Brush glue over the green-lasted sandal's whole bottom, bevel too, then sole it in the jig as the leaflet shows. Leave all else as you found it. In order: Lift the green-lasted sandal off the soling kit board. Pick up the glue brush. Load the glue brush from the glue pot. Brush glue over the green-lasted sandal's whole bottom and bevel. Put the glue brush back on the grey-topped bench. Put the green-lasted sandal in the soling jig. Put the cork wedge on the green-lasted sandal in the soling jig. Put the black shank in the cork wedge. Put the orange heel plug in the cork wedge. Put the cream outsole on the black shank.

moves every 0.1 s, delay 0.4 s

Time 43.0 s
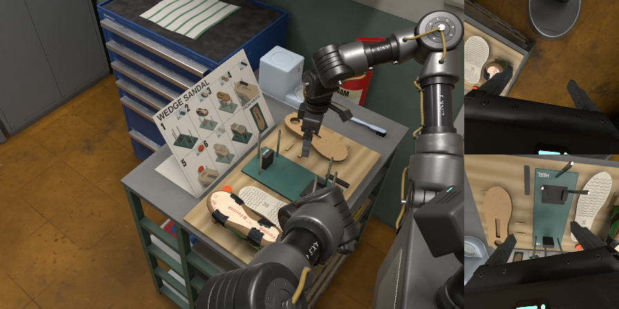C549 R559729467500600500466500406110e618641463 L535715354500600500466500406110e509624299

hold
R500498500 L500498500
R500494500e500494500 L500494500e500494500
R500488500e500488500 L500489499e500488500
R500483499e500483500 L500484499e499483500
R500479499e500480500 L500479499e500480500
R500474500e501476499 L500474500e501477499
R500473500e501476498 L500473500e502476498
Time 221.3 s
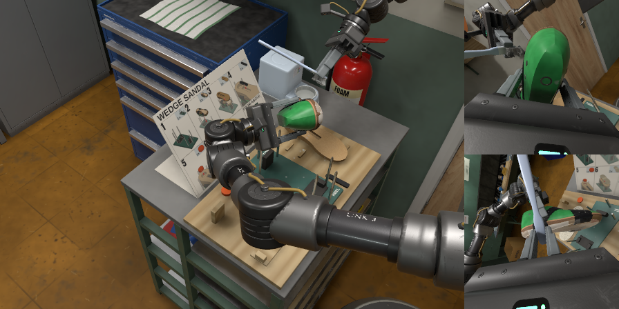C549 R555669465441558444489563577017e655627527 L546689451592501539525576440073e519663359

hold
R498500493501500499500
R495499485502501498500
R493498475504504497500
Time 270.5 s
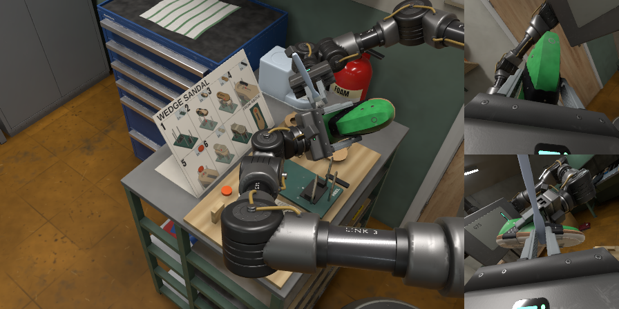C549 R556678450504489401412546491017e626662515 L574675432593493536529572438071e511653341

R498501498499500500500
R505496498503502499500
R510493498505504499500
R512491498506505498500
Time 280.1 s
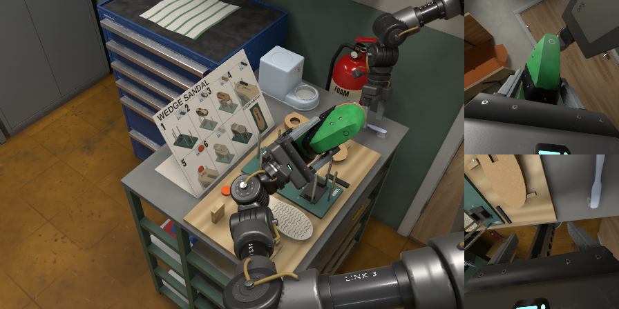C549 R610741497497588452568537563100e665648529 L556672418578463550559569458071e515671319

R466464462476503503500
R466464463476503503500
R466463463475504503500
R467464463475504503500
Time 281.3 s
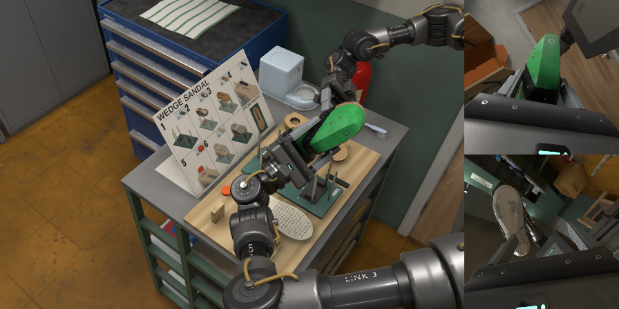C549 R569697451482507402566575493100e649671522 L556672418579463550559569458071e515671318

R493492493493502500500
R497497497497501500500
R500499499
hold
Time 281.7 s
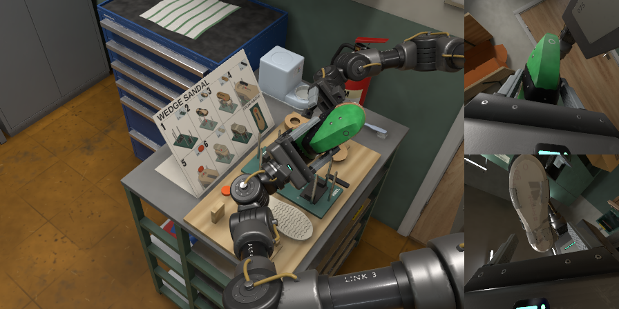C549 R558683439478476405563570468100e643688512 L556672418579463550559569458071e515671318

hold
hold
hold
hold
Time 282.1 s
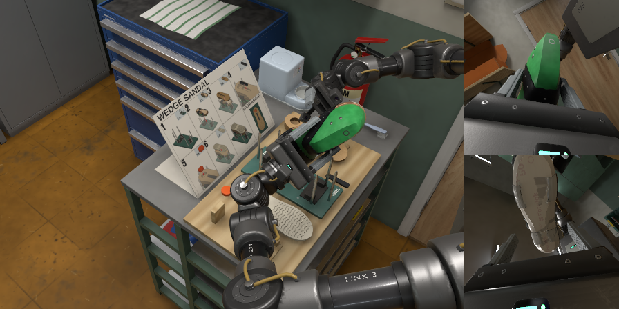C549 R557682438477472407563569464100e643690511 L556672418579463550559569458071e515671318

R498498492
R496495483499501499500
R495493476498501499500
R494493474
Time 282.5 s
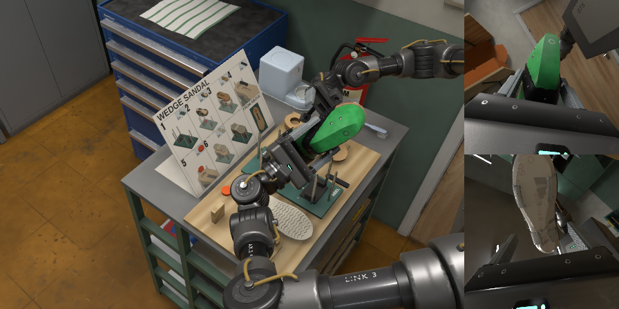C549 R557682438477472407563569464100e643690511 L556672418579463550559569458071e515671318

R494492476
R495493479e489501494
R496494483e491500496
R497495487500500500460e493501496
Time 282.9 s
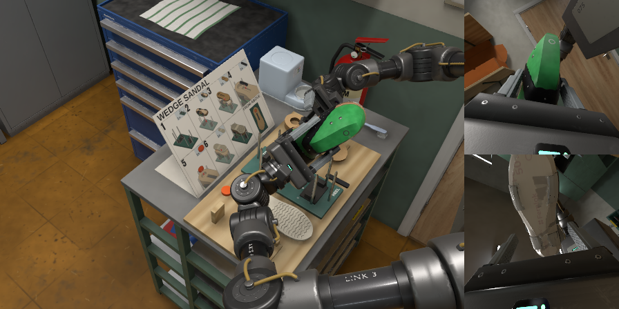C549 R555680432476471407563568462100e641692508 L556672419579463550559569458071e515671318

R499498493500500499460e497501497
R500499497500500499460e500500499
hold
R501500500500500501460
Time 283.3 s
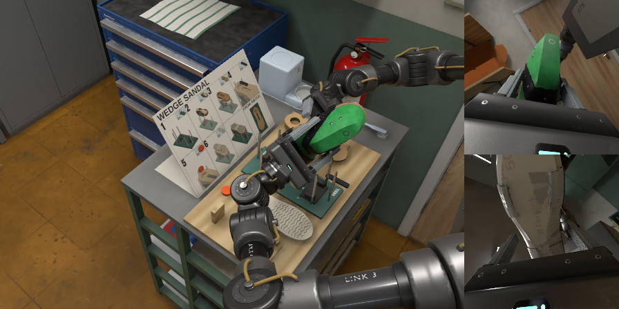C549 R553677422476470407563568462100e636693505 L556672418579463550559569458071e515671318

R501500500500500501490
R500500500500500500490
R500500500500500500490
L501499500500500500527
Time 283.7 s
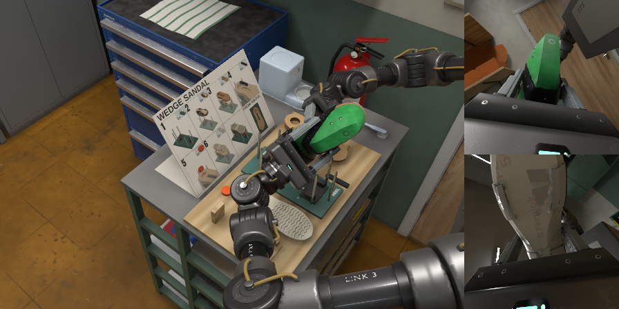C549 R552677421476471407564567462075e635693505 L556672418579463550559569458071e515671319

hold
hold
R501498500
hold
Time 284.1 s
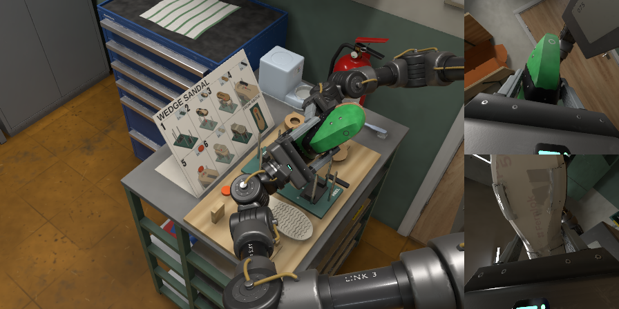C549 R552677421476470408564567462075e635693505 L556672418579463550559569458071e514671319

L500500499
L499501498
L492504495
L484508490
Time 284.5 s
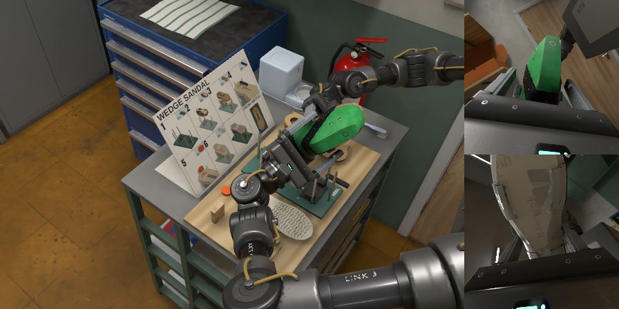C549 R552677421476471407564567462075e635693505 L556672419579463550559569458098e514671319

L474512484499499499500
R500499500 L468516480497497498500
R501500502 L467520483492493496500
R502500504 L469522488487488494500
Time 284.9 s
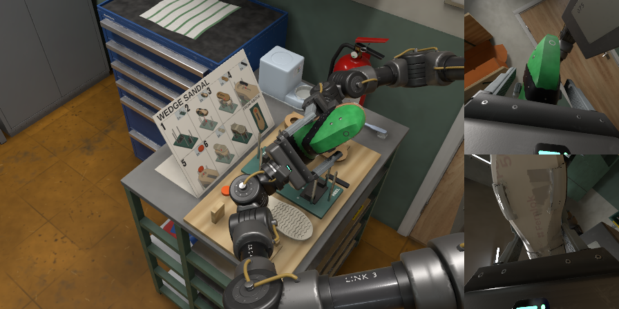C549 R552677421476471407564567462075e635693505 L554673417579463550559569458098e515672317

R504502510 L474522493483484492500
R506504517500500500500 L480520496481482490500
R506507521503500500500 L481521498480481490500
R505510521507499500500 L481522497480480490500
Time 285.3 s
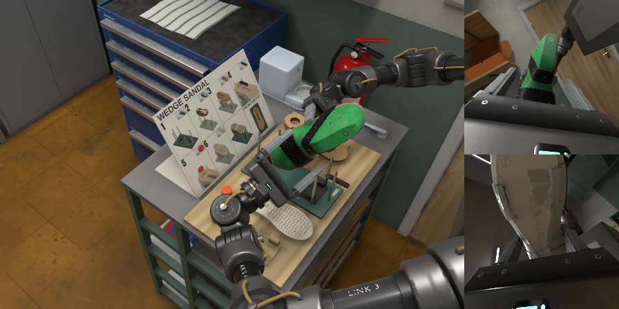C549 R552677422476471407564567462075e636693505 L542679411575464556563564457098e517675310

R503513516514498499500 L481522497480481490500
R500514512519497499500 L480522496480481490500
R499514510521497499500 L480522495480481490500e504485479
R499515509521497498500 L480523494480481490500
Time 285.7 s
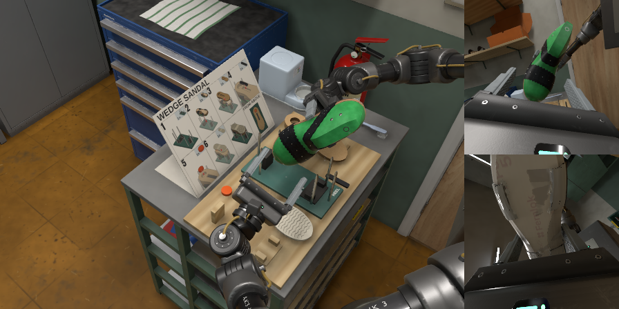C549 R554680429476474406564569465075e639689509 L531689408550475583583540462098e520672293

R499514509521497498500 L480523494480481491500
R499514509520497499500 L481523493480481491500
R499513509520497499500 L481523493479481490500
R499514510521497498500 L481524492479481490500
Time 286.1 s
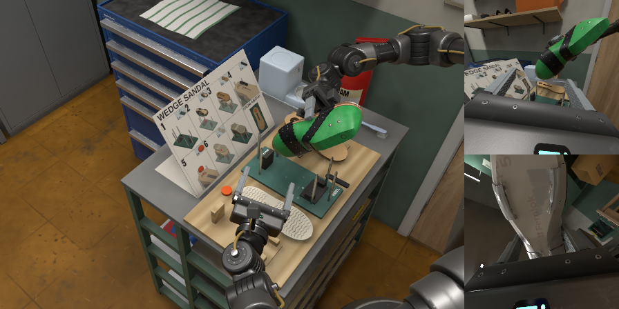C549 R554687434480502402566574488075e635673516 L522699407521496598596517480098e522666284

R499513510521497499500 L481523491480481490500
R499513510521497499500 L481524490480481490500
R499513511521497499500 L481523490479481490500
R499513512521498498500 L482524490479481490500
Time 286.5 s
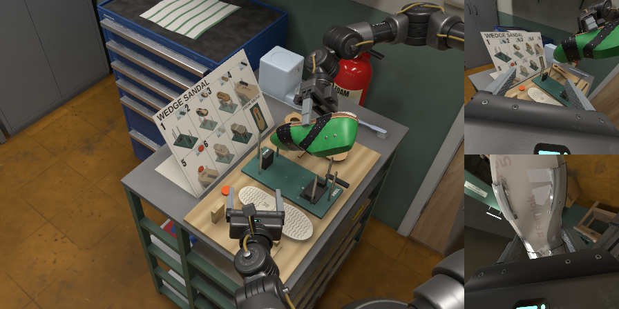C549 R554693438485532406568573514075e629659517 L514709404496525597600500505098e523662281

R500513512520498498500 L483523490480481490500e485483528
R500512512520497499500e484471491 L484523489479481490500
R499511512521497499500 L484522489479481490500
R499511512521497499500 L484522489479481490500
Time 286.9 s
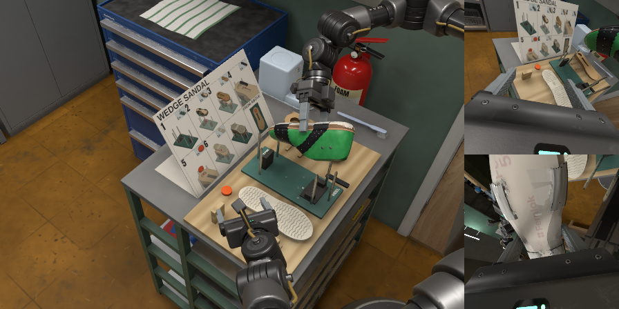C549 R553700443489560421568563538075e622646515 L506719400477553581594490533098e520657285

R499511512521497498500 L485521488480482490500
R499511513521497498500 L487519489481483491500
R499510514521497499500 L491515491485487493500
R499510513521497499500 L495509494490491495500
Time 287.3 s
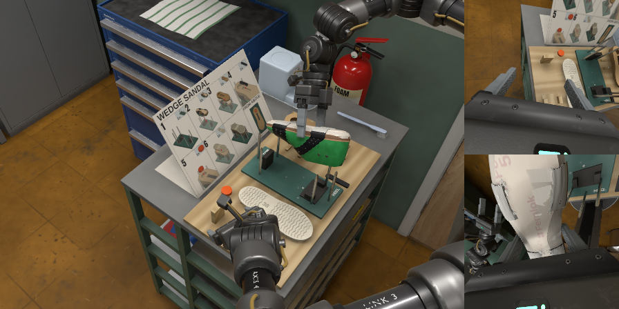C549 R553706448494582443567546558075e615635510 L499729395468577554579491561098e513650301

R499509512521497499500
R499508511520498498500 L500501499498499499500
R500506510517498499500
R500504507512498499500
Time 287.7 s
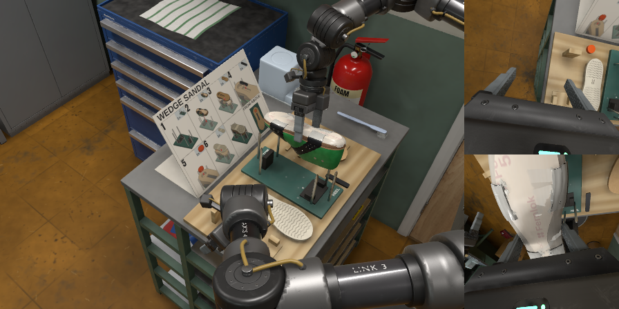C549 R552711454497595470564524573075e606627501 L494736391468591528563499577098e510647316

R500502504506499500500
hold
R501498501500500500500
hold
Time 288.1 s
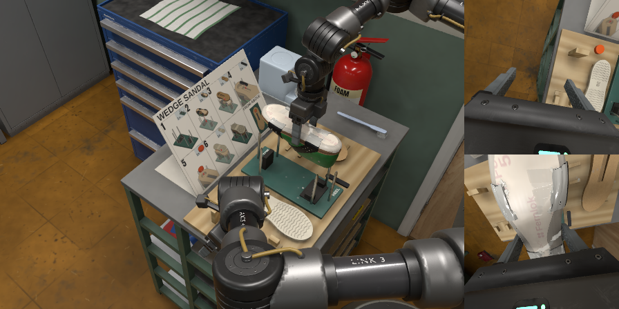C549 R552715459500600496562503579075e599624492 L493737390469592524562500579098e510647318

L501500499
hold
hold
hold
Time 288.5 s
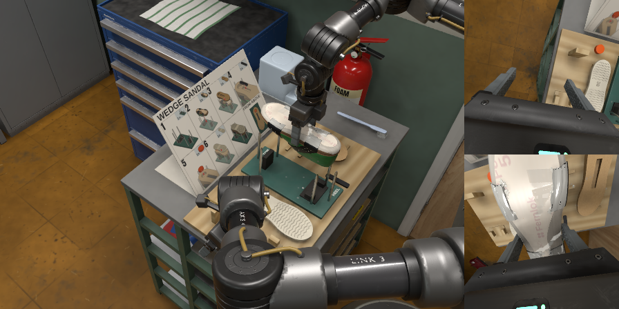C549 R552715460500600500561500579075e599624492 L493737390469592524562500579098e510647318

hold
hold
R501498499 L501500499
R501497499 L501500498
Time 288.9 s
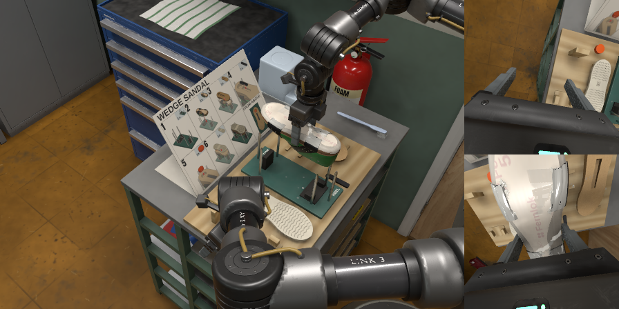C549 R551715460500600500561500579075e599624492 L493737390469592524562500579098e510647318

hold
hold
hold
R499502502498500499500
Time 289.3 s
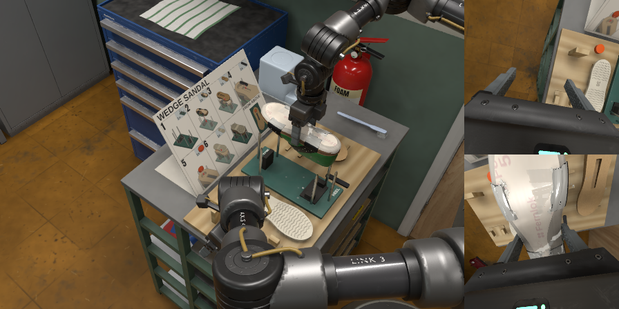C549 R552715460500600500561500579075e599624492 L493737390469592524562500579098e510647317

R498508503495501498500
R499517502496501498500
R500526501
R501529500
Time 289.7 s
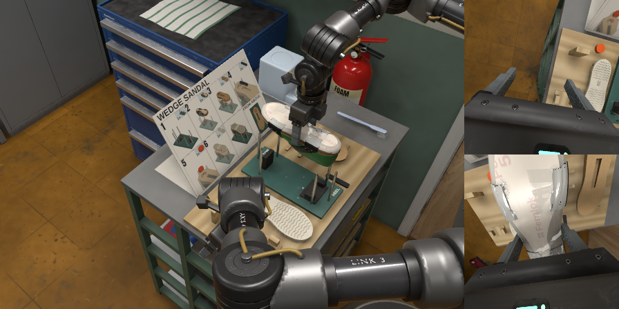C549 R552715460500600499561500579075e599624492 L494737390469592524562500579098e510647317

R501528500
R501527499
R501526499
R500526500e496515496
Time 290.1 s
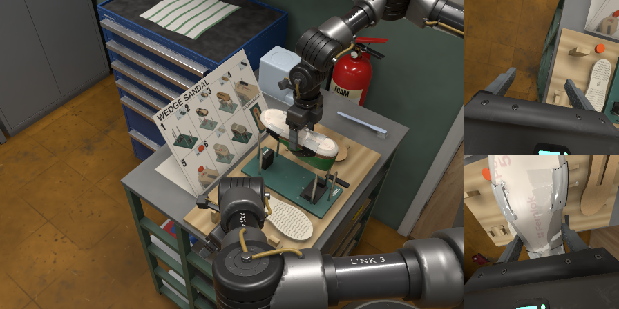C549 R551725461503600495562502578075e598632492 L494737390469592524562500579098e510647317

R500526500
R500524500
R501522499
R501516500
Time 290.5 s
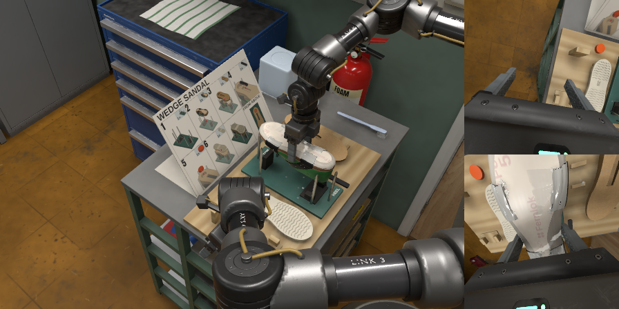C549 R551737460503600495562502578075e596640491 L494737390469592524562500579098e510647317

R501511500
R500507500
R500505499
R500502499
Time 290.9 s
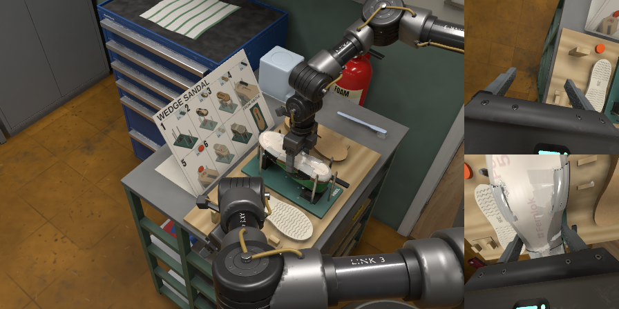C549 R551748460503600495562502578075e595647489 L493737390469592524562500579098e510647317

hold
hold
hold
hold
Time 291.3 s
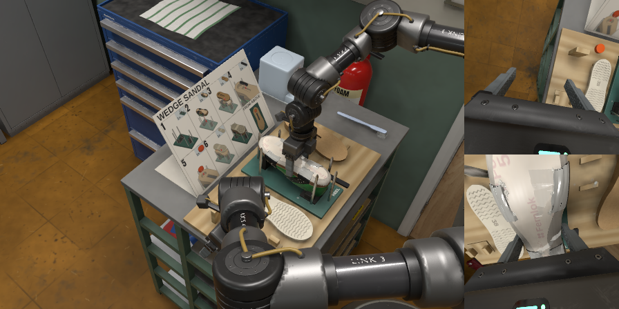C549 R551751461503600495562502579075e595649489 L494737390469592524562500579098e510647317

hold
hold
R500499499500500500515
hold
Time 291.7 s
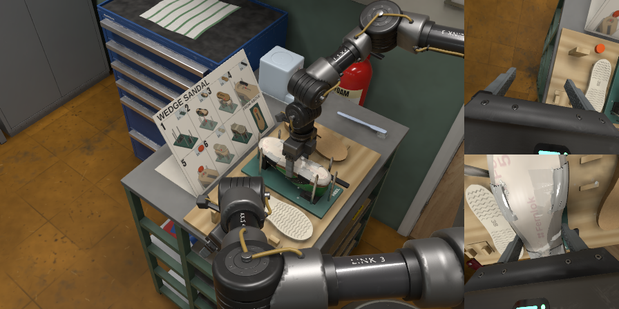C549 R551751461503600495562502578075e595649489 L494737390469592524562500579098e510647317

hold
R500499500
R500495500
R500488501
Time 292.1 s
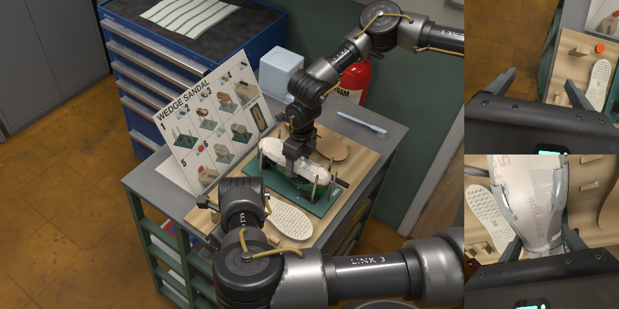C549 R551751461503600495562502579079e595649488 L494737390469592524562500579098e510647317

R500479501
R501472500
R503471504
R506474512500501500500
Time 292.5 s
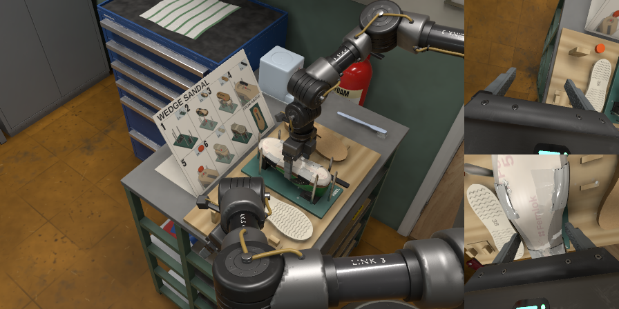C549 R551750460503600495562502579090e595647489 L494737390469592524562500579098e510647317

R510480525499502499512
R516490537499503498500
R520497545499503498500e523491525
R521500548499503499500e525494524
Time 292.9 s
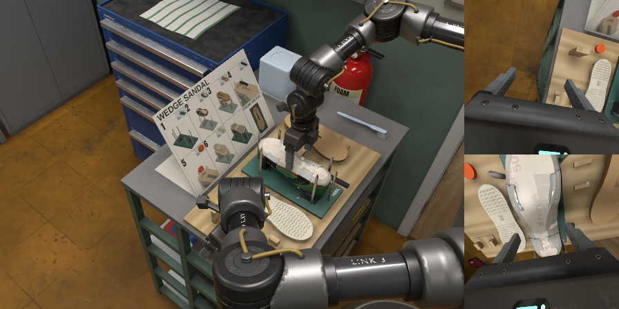C549 R552738462503600495562502578090e597639493 L494737390469592524562500579098e510647317

R521500548499503499500
R521501548500503498500
R521506547500503498500 L500499500
R520515545500503498500
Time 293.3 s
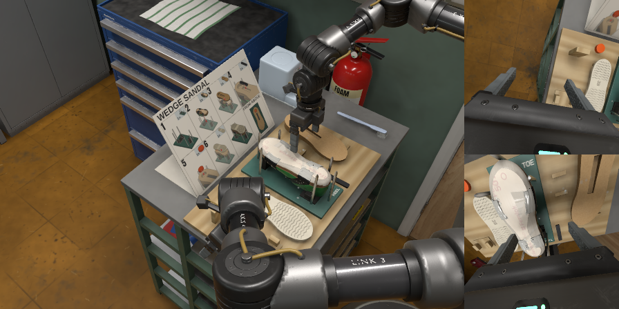C549 R558734478504600494565502576102e607636503 L494737390469592524562500579098e510647317

R517524538500503499500
R512528529
R508525520500501500500
R505518512
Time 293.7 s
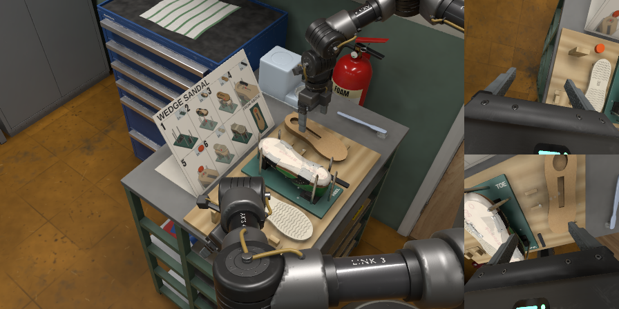C549 R567736498506600493569501573102e616637511 L494737390469592524562500579098e510647317

R503510506500501500500
R501504502
hold
hold
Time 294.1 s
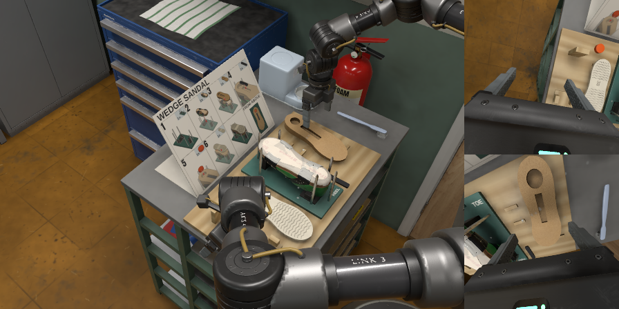C549 R572747510507599492570501571102e619644513 L494737390469592524562500579098e510647317

hold
hold
hold
hold
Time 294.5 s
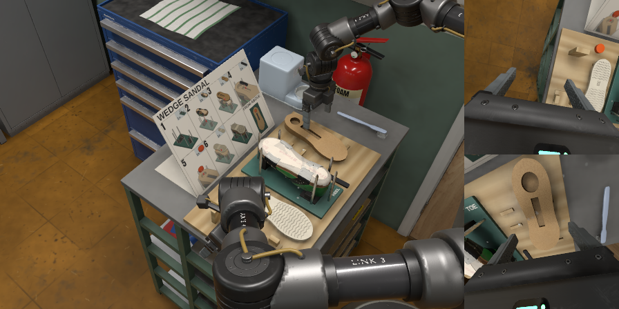C549 R572749511507599492571501571102e619645513 L494737390469592524562500579098e510647317

hold
hold
R500501500
hold
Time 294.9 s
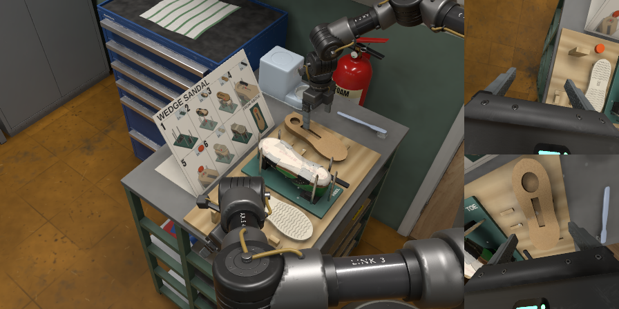C549 R572749511507599492571501571102e619645513 L494737390469592524562500579098e510647317

R500501500
hold
hold
R500508500
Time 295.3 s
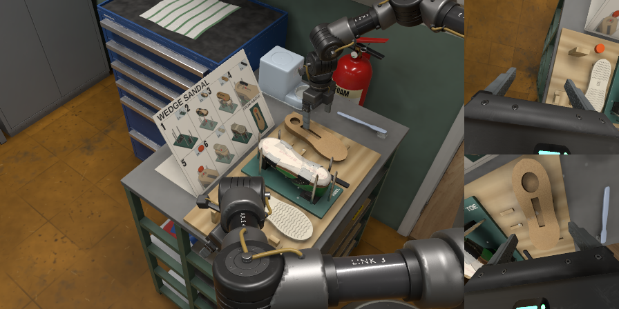C549 R572749511507599492571501571102e619645513 L494737390469592524562500579098e510647317

R499517500501500499500
R499524500
R499527500501500499500
R500526500
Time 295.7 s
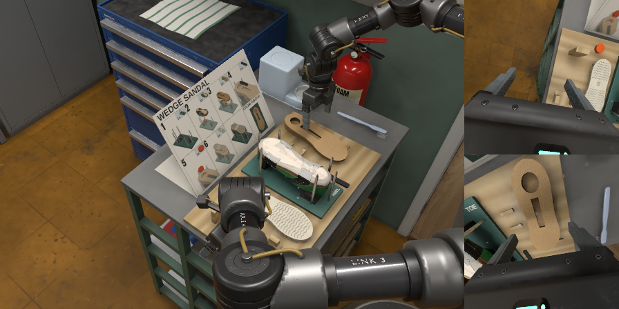C549 R572749511507599492571501571102e618646513 L494737390469592524562500579098e510647317

R500524500501500500500
R501519500
R501514500501500501460
R500507500500500501460
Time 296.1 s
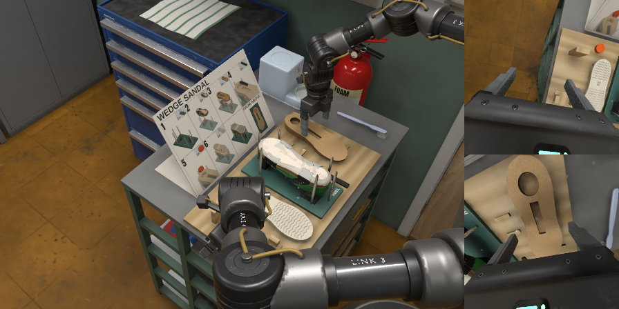C549 R572760511509599493571499571102e615654509 L494737390469592524562500579098e510647317

R500502500500500500460
R500500500500500500460
R501499500500500500490
R500492500500500500490
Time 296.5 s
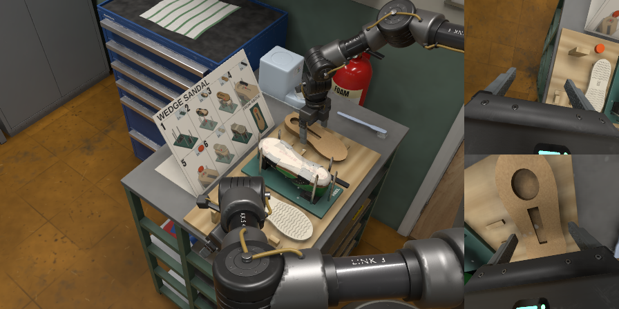C549 R572767511508599494571498571097e614659507 L494737390469592524562500579098e510647317

R500482499500499500490
R499472498500498500500
R498465495500497500500
R497456493500495500500
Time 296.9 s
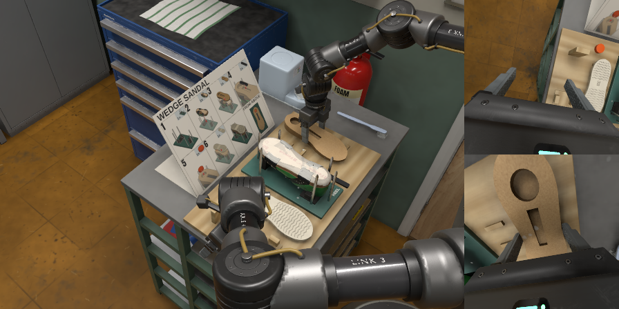C549 R572767511508599494571498571080e614659507 L494737390469592524562500579098e510647317

R497449491500493500500
R495446488500488499500
R495450485499482499500
R493460483499474499500
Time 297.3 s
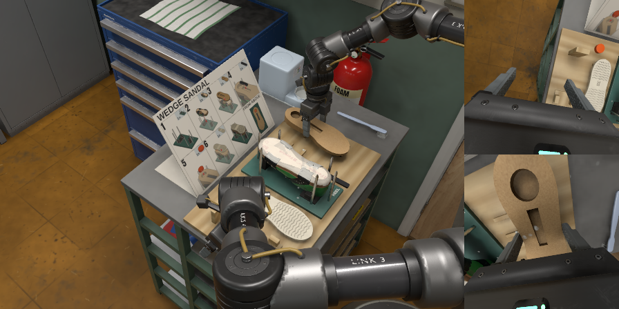C549 R571755509508600495568498573080e616648511 L494737390469592524562500579098e510647317

R492473481500468500500
R492486481500465500500
R493495482500464499500
R493499482500463499500
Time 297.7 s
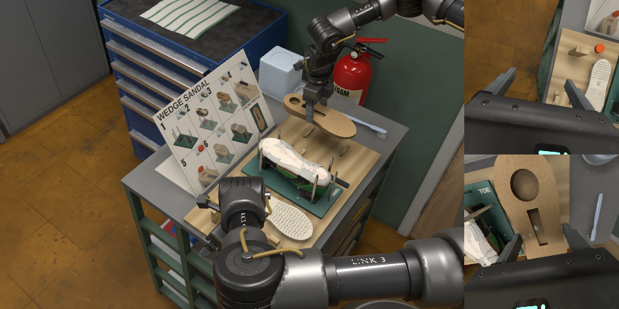C549 R569733504509600496551499586080e616633511 L494737390469592524562500579098e510647317

R493500483499463500500
R492500482499463500500
R492500483500463500500e490501491
R492500482500464500500
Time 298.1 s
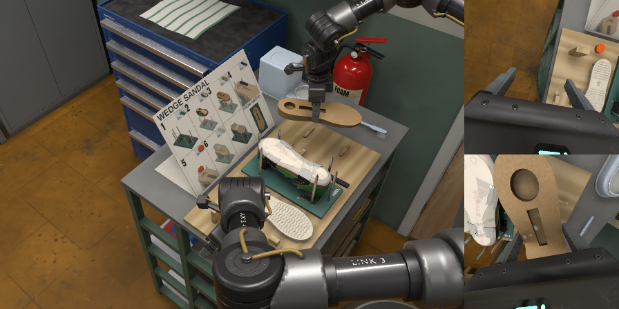C549 R566728496511599502501498600080e610627505 L494737390469592524562500579098e510647317

R492500483500464500500
R492500482500463500500
R492500482500463500500
R492500481499463500500
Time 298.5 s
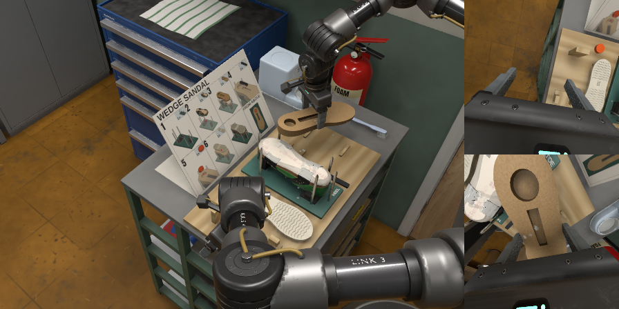C549 R563728490509599506454499589080e606626501 L494737390469592524562500579098e510647317

R492500482499464500500
R492500482500464500500e493501492
R492500482500463500500e494502493
R492500482500463500500
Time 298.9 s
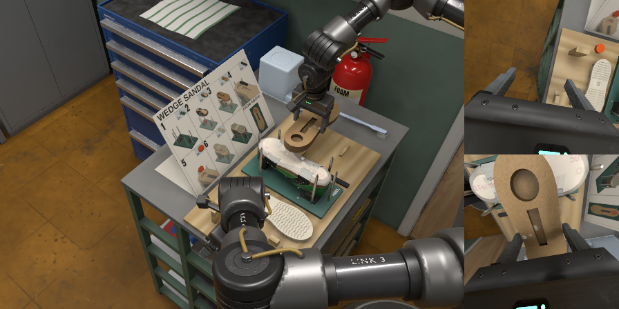C549 R559729481504599510412499547080e601624495 L494737390469592524562500579098e510647317

R492500482500464500500
R492499481500464500500
R492500481500463500500
R493500483500466500500
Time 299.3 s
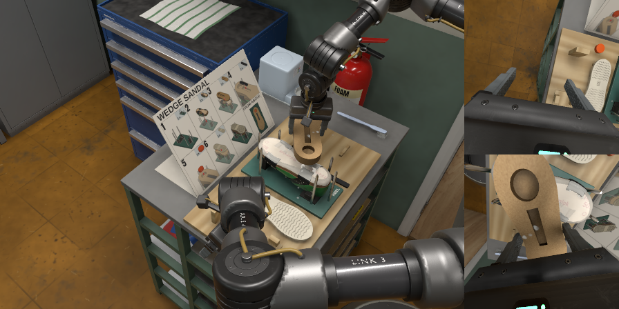C549 R556729473499599510400500494080e599623492 L494737390469592524562500579098e510647317

R494500484500469500500
R495500489500478500500
R497500493500486500500e495492489
R499499497500493500500
